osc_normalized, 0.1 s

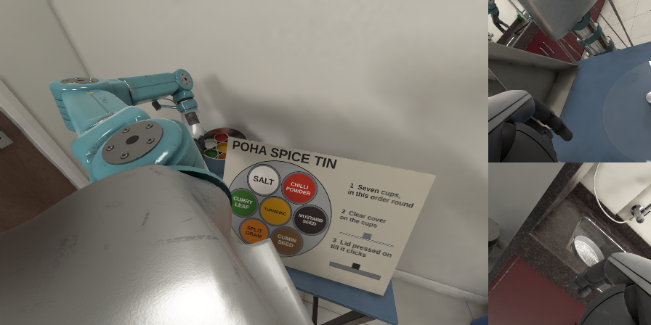R 414 -500 999, 0 -1 -100, 67 -74 0, 96, tips 15 -12 123, 21 106 124, 4 106 125. L 129 608 944, 0 0 -100, -18 98 0, 41, tips 15 -8 124, 15 -85 125, 6 -43 68. Base. Head 68 45. Camera 87 75 1399, 26 66 -71, 93 -37 0

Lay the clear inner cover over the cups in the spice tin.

[0.000, 0.000, 0.000, 0.000, 0.000, 0.000, -1.00, 0.000, 0.000, 0.000, 0.000, 0.000, 0.000, 0.000, 0.000, 0.000, -0.112, -0.063, -0.041, -0.003, 0.001, -0.109, 0.15, 0.000, 0.000, 0.000, 0.000, 0.000, 0.000, 0.000, 0.000, 0.000, 0.000, 0.000, 0.000, 0.000, 0.000]
